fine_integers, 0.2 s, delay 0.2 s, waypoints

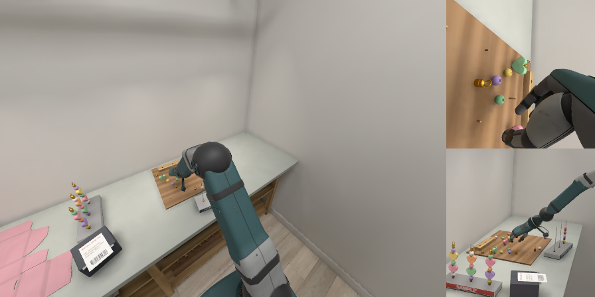R 715 85 68, 45 -41 -79, 67 74 0, 15, tips 15 25 124, 15 68 125, 6 43 74. Base. Camera 20 135 717, 74 -35 -57, -43 -90 0
71457,8500,6764,9004,23483,-3118,1533,1483,2549,12428,1510,6835,12537,615,4327,7388,0,0,0

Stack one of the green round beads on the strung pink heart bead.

73682,11257,5160,8564,23527,-2981,1539,1505,2516,12398,1444,6759,12505,668,4355,7256,64,-1,-1
